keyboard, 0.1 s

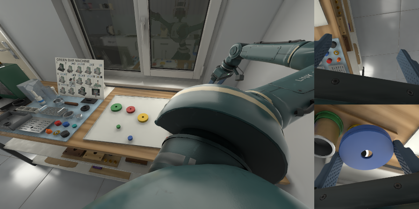R 332 316 542, -12 97 23, -88 0 -47, 84. L -405 164 114, 0 100 0, -50 0 -87, 110. Base. Head -60 40. Camera 516, 0 64 77, 100 0 0

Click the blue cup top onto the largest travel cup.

R> d19 r2 w5 e4 x11
